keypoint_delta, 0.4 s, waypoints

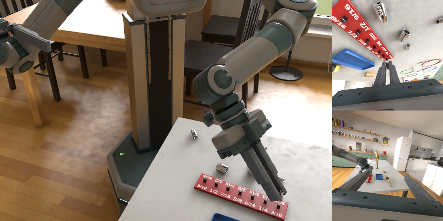R -302 284 611, 80 7 -59, -59 0 -80, 128. L 225 528 472, 49 71 -50, 72 0 70, 11. Camera 1373, 0 56 83, 100 1 0

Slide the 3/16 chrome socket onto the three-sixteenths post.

R500500501501500499501499499 L501507500492500493507500509
